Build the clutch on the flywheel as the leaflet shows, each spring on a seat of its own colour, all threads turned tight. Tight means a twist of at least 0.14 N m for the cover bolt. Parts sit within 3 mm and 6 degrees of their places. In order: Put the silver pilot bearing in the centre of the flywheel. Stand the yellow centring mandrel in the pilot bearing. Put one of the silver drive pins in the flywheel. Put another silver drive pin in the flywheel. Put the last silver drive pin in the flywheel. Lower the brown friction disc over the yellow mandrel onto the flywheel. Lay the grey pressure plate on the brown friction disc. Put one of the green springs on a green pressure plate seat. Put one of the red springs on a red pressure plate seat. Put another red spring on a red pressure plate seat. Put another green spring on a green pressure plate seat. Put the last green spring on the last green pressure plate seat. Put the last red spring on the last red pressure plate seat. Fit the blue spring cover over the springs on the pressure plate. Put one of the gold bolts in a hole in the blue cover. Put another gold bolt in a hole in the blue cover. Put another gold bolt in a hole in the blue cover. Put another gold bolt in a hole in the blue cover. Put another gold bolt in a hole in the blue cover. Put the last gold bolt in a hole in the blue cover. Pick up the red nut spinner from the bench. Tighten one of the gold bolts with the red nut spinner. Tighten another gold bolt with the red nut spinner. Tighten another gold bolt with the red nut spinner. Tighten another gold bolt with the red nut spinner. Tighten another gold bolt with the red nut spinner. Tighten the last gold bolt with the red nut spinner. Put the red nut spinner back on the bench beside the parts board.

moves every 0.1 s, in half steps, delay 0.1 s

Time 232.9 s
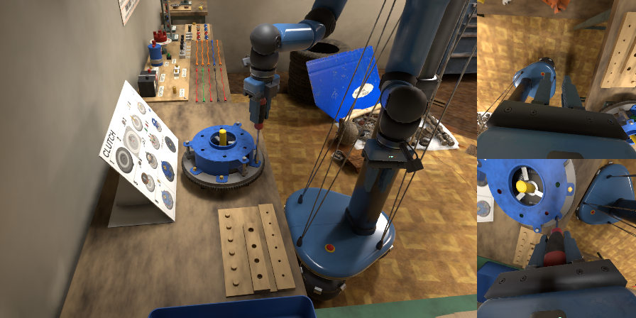C538 R516622456499600499575502566030e564572520 L586635398499600498400499504024e616599469

R500502500498530501500
R500502500498530501500
R498500501500526500500
R498502501500516500500
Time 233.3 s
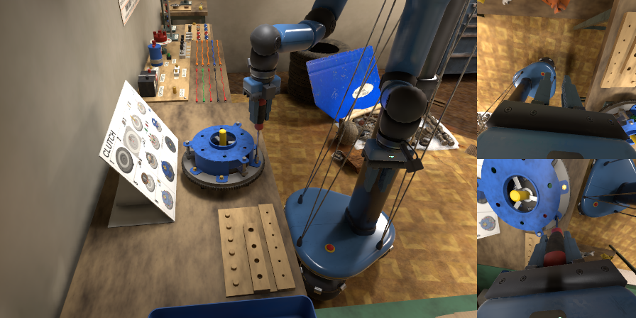C538 R516623456499600499588501547030e564572520 L586635398499600498400499504024e616599469

R500504500
R500504500
hold
hold
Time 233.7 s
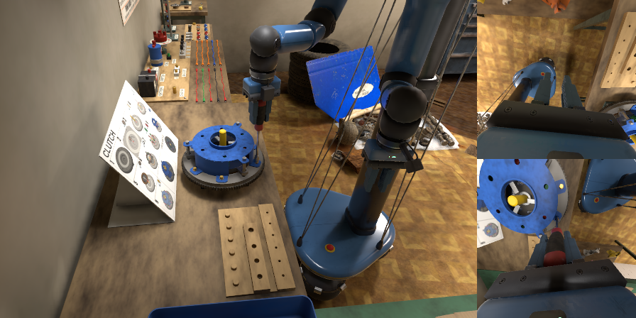C538 R516624456499600500591501541030e564572520 L586635398499600498400499504024e616599469

R500498500499548503500
R500500500499598503500
R500500500501614502500
R500500500500614500500
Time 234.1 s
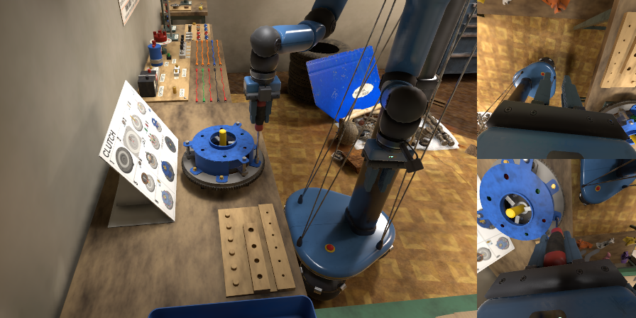C538 R516624456498600500600502506030e564572520 L586635398499600498400499504024e616599469

R501500502498616501500
R501500502498616501500
R500500500500616500500
R500500500500616500500
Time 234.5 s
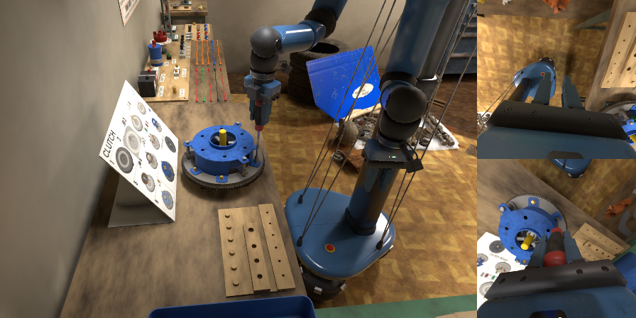C538 R516624456499600501568501427030e564572520 L586635398499600498400499504024e616599469

R500500500500614500500
R500500500500614500500
R500500500500616500500
R501500502500616500500
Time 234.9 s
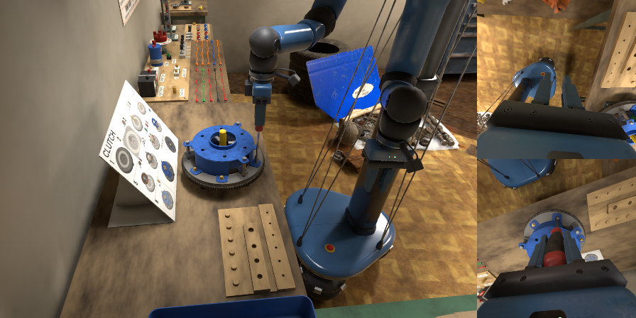C538 R516624456500600501487501401030e563571519 L586635398499600498400499504024e616599469

R501500502500616500500
R500500500501616502500
R500500500501614502500
R500500500500614500500
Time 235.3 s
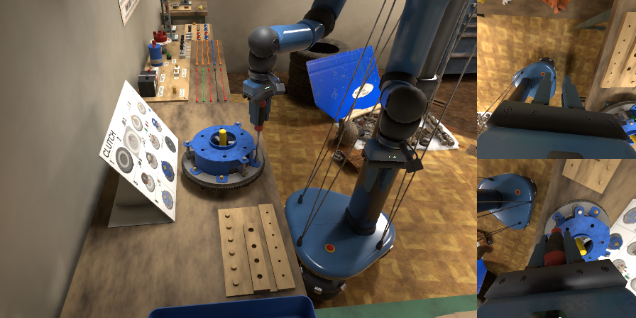C538 R516624456501600500422501438030e563571520 L586635398499600498400499504024e616599469

R500500500500616500500
R500500500500608500513
R500500500500568500500
hold
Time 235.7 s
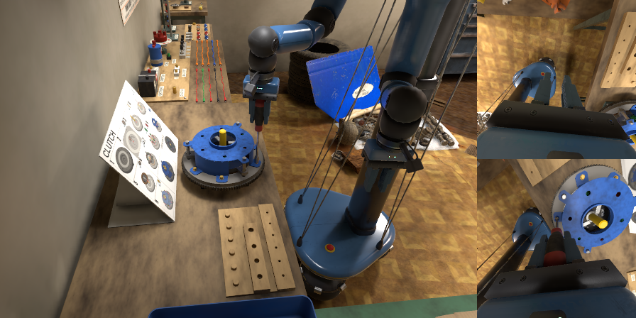C538 R516624456501600499402501520030e563571520 L586635398499600498400499504024e616599469

hold
hold
hold
R501500502500492500500
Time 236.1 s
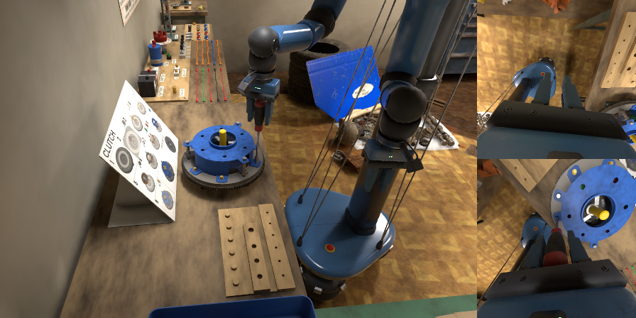C538 R516624456501600499408501539043e563571520 L586635398499600498400499504024e616599469

R501502502501450502500
R500504500501406504500
R500504500501388502500
R500502500500384500500
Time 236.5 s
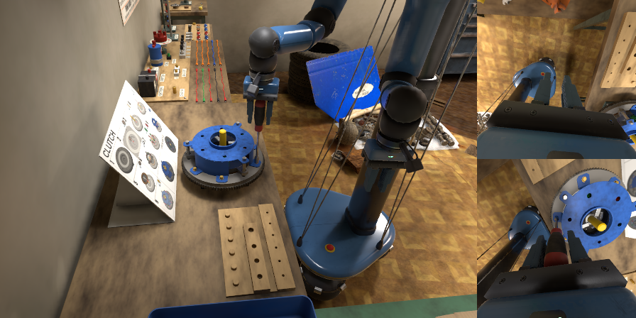C538 R516625456500600500400500502043e564572520 L586635398499600498400499504024e616599469

R500500500500384500500
R500500500500384500500
R501500502500382500500
R501498502500382500500
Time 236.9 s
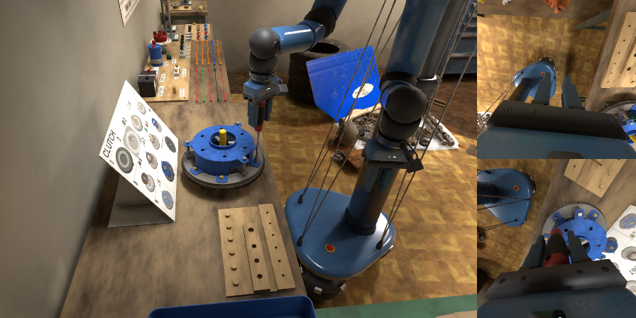C538 R516625456500600500435500424043e564572520 L586635398499600498400499504024e616599469

R500498500500384500500
R500500500500384500500
R500500500501384502500
R500500500501382502500
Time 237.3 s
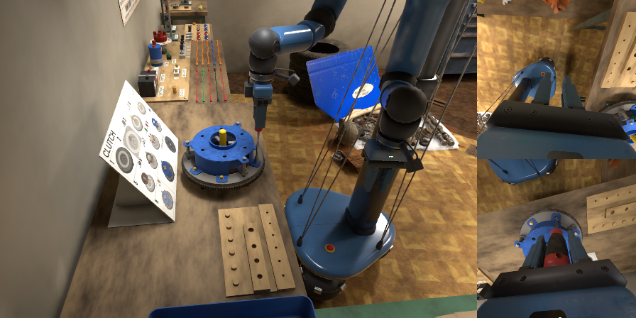C538 R516625456500600499507499400043e564572520 L586635398499600498400499504024e616599469

R502500499502382499500
R501500502502384499500
R500498500500384500500
R500498500500382500500
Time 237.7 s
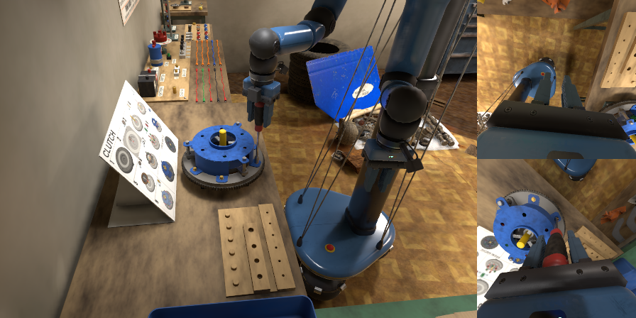C538 R516625456500600500582500443043e564571520 L586635398499600498400499504024e616599469

R500500500500382500500
R501500502500384500500
R500498500500384500500
R500500500500384500500
